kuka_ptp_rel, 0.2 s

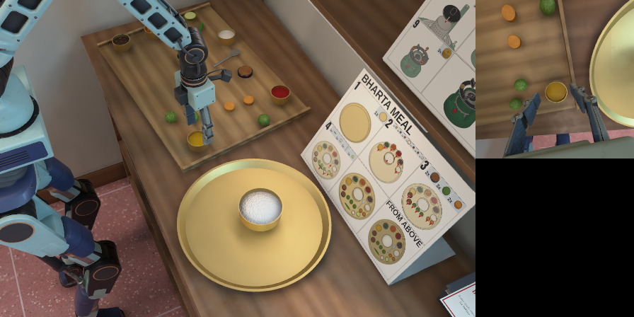R joints 22 36 8 112 -8 33 -18, 468 -114 79, 0 1 -100, 17 -98 -1, 73. Torso joints 407. Base. Camera 181 -1020 1151, 25 56 -79, 91 -41 -1

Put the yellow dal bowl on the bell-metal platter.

PTP_REL {A1 0.06, A2 0.29, A3 -0.08, A4 0.20, A5 -0.06, A6 -0.47, A7 -0.07}
